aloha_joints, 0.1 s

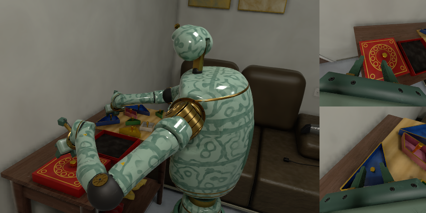R joints 57 39 -55 74 40 -89 -75, 650 -422 822, 49 -51 -71, -71 -70 2, 40. L joints 55 62 -54 123 69 -67 -132, 531 222 938, 61 -33 -72, -49 -87 -1, 50. Torso joints 288. Base. Camera -54 1014 1529, 24 -89 -37, -96 -29 6
[0.966, 1.083, -0.940, 2.149, 1.210, -1.168, -2.310, 0.45, 0.992, 0.680, -0.957, 1.296, 0.697, -1.558, -1.306, 0.36, 0.288, 0.000, 0.000, 0.000]

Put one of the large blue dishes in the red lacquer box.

[0.966, 1.083, -0.940, 2.149, 1.210, -1.168, -2.310, 0.45, 0.990, 0.675, -0.960, 1.282, 0.689, -1.542, -1.308, 0.36, 0.288, 0.000, 0.000, 0.000]
